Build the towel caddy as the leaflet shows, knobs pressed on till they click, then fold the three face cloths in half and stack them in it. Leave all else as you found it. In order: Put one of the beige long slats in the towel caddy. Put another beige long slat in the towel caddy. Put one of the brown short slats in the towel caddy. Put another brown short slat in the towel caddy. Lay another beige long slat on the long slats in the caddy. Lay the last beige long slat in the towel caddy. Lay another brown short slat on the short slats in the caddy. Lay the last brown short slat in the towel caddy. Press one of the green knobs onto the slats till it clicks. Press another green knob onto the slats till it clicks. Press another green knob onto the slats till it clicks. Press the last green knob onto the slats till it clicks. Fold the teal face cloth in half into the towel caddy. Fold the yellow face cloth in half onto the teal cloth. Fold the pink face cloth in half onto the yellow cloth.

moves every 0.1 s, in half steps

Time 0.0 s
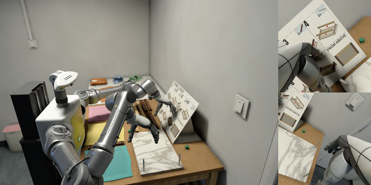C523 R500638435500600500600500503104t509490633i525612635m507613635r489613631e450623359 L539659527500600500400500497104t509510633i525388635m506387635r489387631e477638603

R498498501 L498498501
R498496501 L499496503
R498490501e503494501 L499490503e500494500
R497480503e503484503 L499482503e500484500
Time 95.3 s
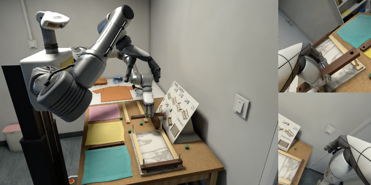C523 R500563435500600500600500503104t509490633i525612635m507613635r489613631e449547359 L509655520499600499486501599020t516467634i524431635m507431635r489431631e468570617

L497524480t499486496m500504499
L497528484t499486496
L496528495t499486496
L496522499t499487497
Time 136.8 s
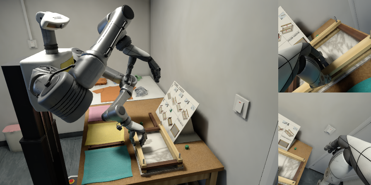C523 R500563435500600500600500503104t509490633i525612635m507613635r489613631e450548359 L493675473498600499401498487020t516467634i525431635m506432635r489432631e478612558

Lt499489497i499506499
Lt499488497
Lt499489497i499505499m500503499
Lt498492498i500504499
L499500503t499495498i500502499m500502499
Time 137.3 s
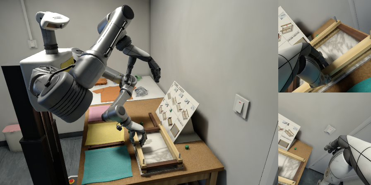C523 R500563435500600500600500503104t509490633i525612635m507613635r489613631e450548359 L493675473498600499401498487020t516467634i525431636m506432636r489432631e478612558

Lt500498500i500501500m500501500r500501500
Lt500499500i500499500m500499500r500499500
Lt500501500
Li500499500m500499500r500498500
Li500499500m500499500r500498500
Lt500503500i500497500m500496500r500496500
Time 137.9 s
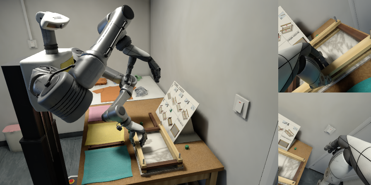C523 R500563435500600500600500503104t509490633i525612635m507613635r489613631e450548359 L493675473498600499401498487024t515470634i525429636m506430636r489431631e478612558

Li500497500
Lr500497500
hold
hold
hold
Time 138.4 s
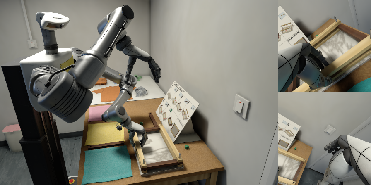C523 R500563435500600500600500503104t509490633i525612635m507613635r489613631e450548359 L493675473498600499401498487030t515472634i525426636m506427636r489426631e478612558

L496486501
L496470501
L494454502
L489448504500502500500
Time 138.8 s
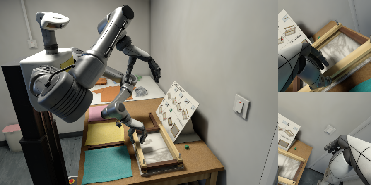C523 R500563435500600500600500503104t509490633i525612635m507613635r489613631e450548359 L493669473498600498401498487030t515472634i525426636m506426636r489426631e479610559

L482456504499512498500e512474509
L476470504499522498500e512472517
L474482505500530500500
L473490507500536500500
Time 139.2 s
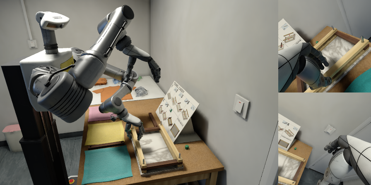C523 R500563435500600500600500503104t509490633i525612635m507613635r489613631e450547359 L489663474499600498400499501030t515472634i525426636m506426636r489426631e481605562

L470494506500538500500
L468498507500538500500
L467500507500538500500e506478528
L465500508499538498500e506476528
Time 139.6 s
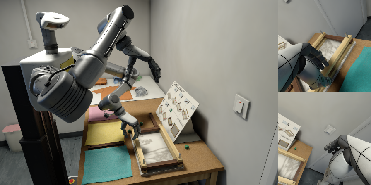C523 R500563435500600500600500503104t509490633i525612635m507613635r489613631e450548359 L483663475499600499404499528030t515472634i525426636m506426636r489426631e482602568

L465500508499538498500
L465500508500538500500
L465502508500538500500
L463504509500538500500
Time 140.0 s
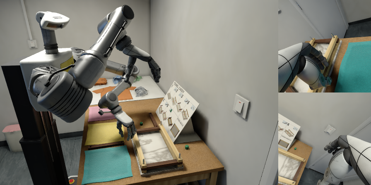C523 R500563435500600500600500503104t509490633i525612635m507613635r489613631e449547359 L476663476500600499415500553030t515472634i525426636m506426636r489426631e482598573

L460504512500538500500e501480527
L458506515500538500500e501480527
L453508518500538500500e497486529
L448512522498538501500e494492530
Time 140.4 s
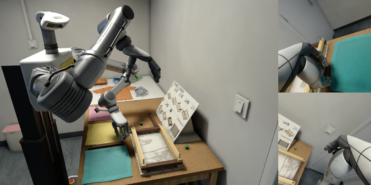C523 R500563435500600500600500503104t509490633i525612635m507613635r489613631e449548359 L466665479501600500436501576030t515472634i525426636m506426636r489426631e482595578

L443516526499538503500e492494532
L442520529501538502500e494494530
L442520529501536502500e494494525
L443518526500536500500
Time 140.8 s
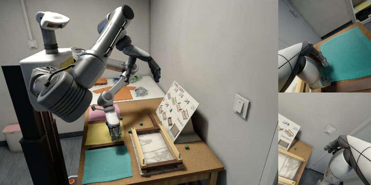C523 R500563435500600500600500503104t509490633i525612635m507613635r489613631e449548359 L456669484500600500455500589030t515472634i525426636m506426636r489426631e481594584

L449518524500536500500
L457516522501534502500
L470514517501528502500
L481512511499522503500
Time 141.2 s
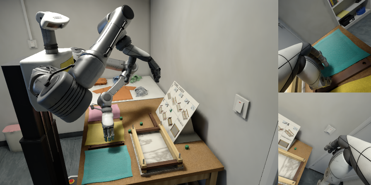C523 R500563435500600500600500503104t509490633i525612635m507613635r489613631e449548359 L447673488500600500480500598030t515472634i525426636m506426636r489426631e480593587

L484516508
L482522509500504500500
L482528509e492522501
L487530507
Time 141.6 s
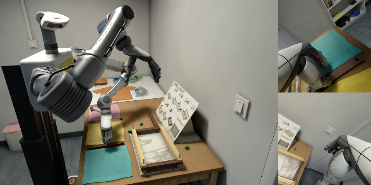C523 R500563435500600500600500503104t509490633i525612635m507613635r489613631e449548359 L444678490500600499483501599030t515472634i525426636m506426636r489426631e479597588

L493528505
L496522501
L496512501
hold
